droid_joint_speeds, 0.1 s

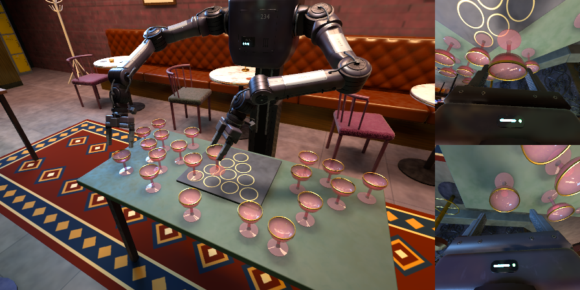R joints 65 60 -88 67 -43 0 80, 600 -433 892, 39 11 -91, -26 97 0, 97. L joints 58 34 -81 99 -47 -32 89, 514 2 931, 38 -36 -85, 69 72 0, 79. Torso joints 834. Base. Camera 1124 351 1399, -74 -41 -53, -48 88 -2

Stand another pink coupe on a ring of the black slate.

[-0.06, -0.07, -0.01, -0.14, 0.07, 0.05, -0.05, 0.12, -0.17, -0.29, -0.23, -0.42, 0.40, 0.15, -0.59, 0.37, 0.000, 0.000, 0.000, 0.00]
